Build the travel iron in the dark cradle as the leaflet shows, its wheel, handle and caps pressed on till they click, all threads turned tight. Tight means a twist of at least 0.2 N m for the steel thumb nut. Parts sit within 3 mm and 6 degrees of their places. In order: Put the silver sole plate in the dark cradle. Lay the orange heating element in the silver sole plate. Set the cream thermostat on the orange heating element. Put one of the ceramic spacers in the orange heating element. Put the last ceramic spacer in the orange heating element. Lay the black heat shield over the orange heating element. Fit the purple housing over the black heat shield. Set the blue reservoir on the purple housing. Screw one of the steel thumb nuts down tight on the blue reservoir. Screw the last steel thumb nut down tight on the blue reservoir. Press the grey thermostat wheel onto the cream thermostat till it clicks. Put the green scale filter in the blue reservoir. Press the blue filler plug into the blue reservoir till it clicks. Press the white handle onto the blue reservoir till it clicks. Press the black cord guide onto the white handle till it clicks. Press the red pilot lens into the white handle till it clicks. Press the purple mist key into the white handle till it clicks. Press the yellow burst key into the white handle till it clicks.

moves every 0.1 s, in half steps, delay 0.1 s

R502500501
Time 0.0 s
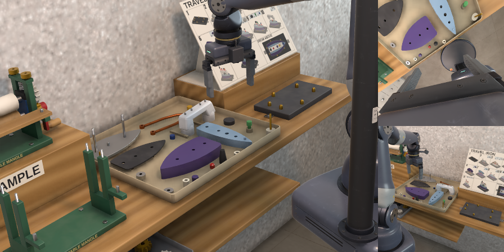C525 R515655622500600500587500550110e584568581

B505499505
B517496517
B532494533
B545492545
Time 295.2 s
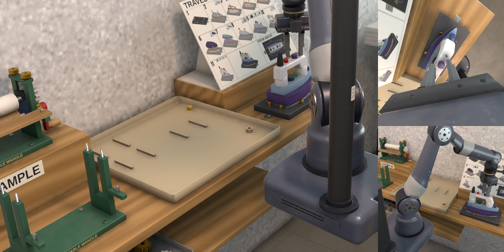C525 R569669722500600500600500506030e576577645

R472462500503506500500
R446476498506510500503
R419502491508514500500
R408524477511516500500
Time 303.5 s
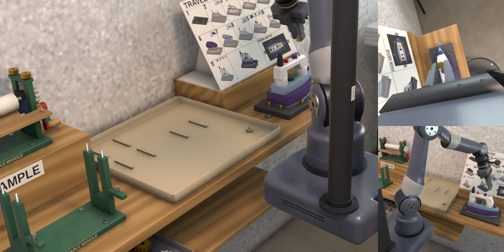C525 R574659726528591531574500433017e573572632

R500522500
hold
R499500499
hold
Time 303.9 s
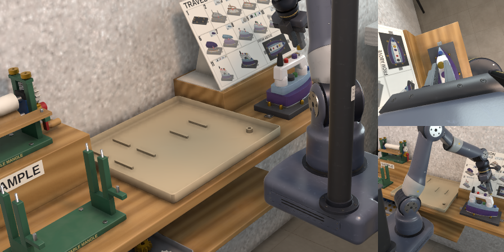C525 R574665727528591531574500433017e573573635

hold
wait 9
R500508500
R499516499
R499518499
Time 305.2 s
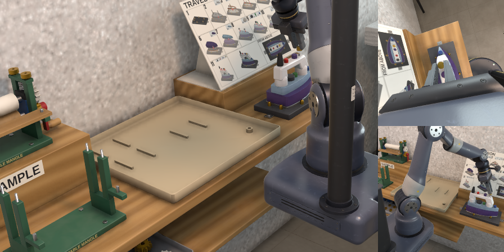C525 R574666727528591531574500433017e573573635

R501516499
R501516499
R501514499
hold
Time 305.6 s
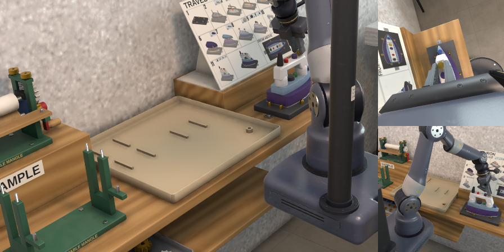C525 R574670727528591531574500433017e572574637

hold
hold
R501508501500500500500
R503512503
R503516503
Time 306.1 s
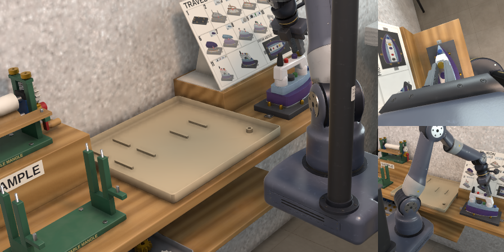C525 R574670727529590532574500433017e572574637

R504520504
R504524504
R506528506
R506530506
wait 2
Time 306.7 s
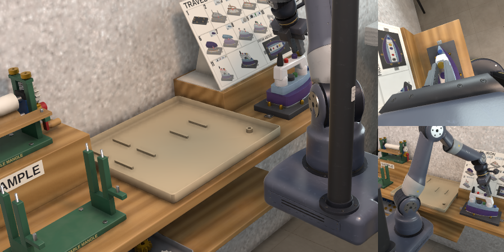C525 R574670727529590533574501433017e572574637

R504522504
R503514503
R501506501
R501500499
R501498499
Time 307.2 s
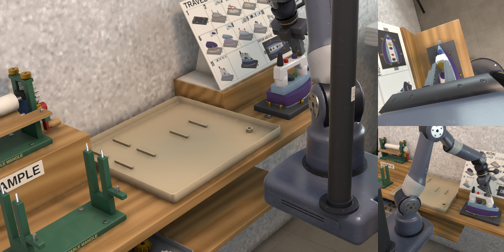C525 R574670727529590532574500433017e572574637

hold
hold
R501498499500500500514
hold
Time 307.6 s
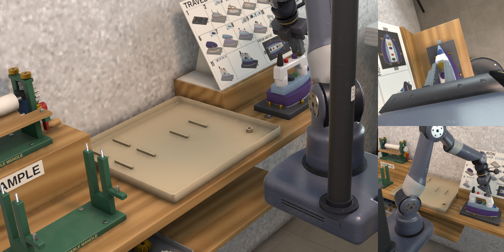C525 R574670727528591532574500433017e572574637

R500498500
hold
R500492500
R501476499
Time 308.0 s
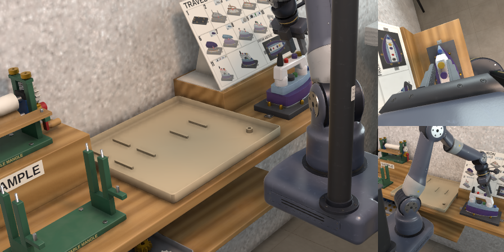C525 R574670727528591532574500433031e572574637

R501458499
R501440499
R498432493497500503500
R497432480489500509500
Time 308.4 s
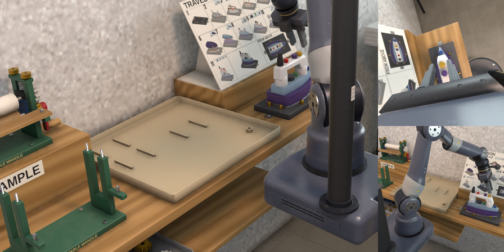C525 R574661727528591532574500433031e573572633

R498446467483500514540
R498464459478500520540
R495476453475500523540
R494482452473500524535
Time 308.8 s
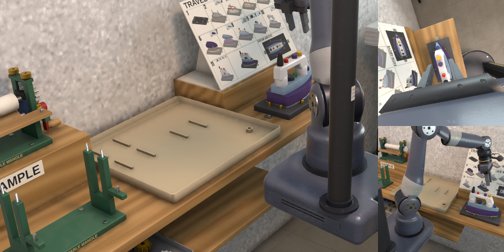C525 R573649720519596521574500433045e575570628

R494486455476500522500
R494488463479500519500
R497490475485500513500
R500496486
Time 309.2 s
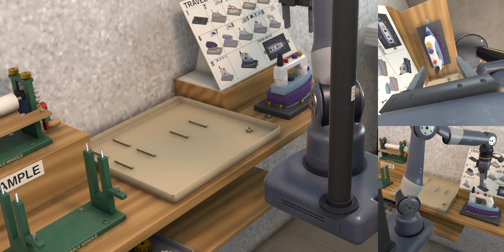C525 R572646711503600504575500433080e577570626

R501500496499502501500
R500500500
hold
hold
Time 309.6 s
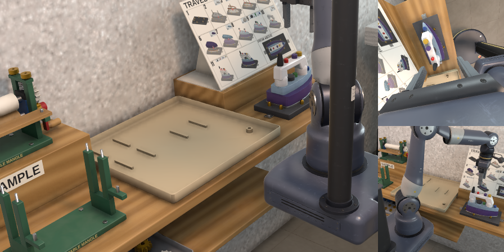C525 R572645709500600500574500433080e578570626

hold
hold
hold
hold
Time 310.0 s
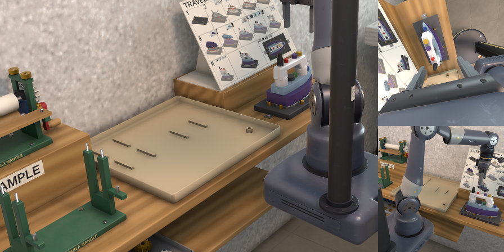C525 R572645709500600500574500433080e578570627

hold
hold
hold
hold
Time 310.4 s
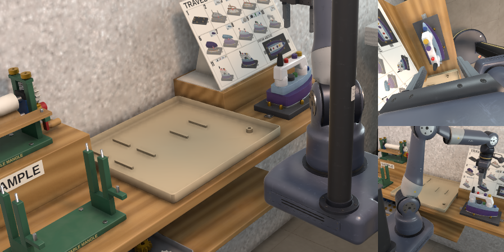C525 R572645709500600500574500433080e578570627

done
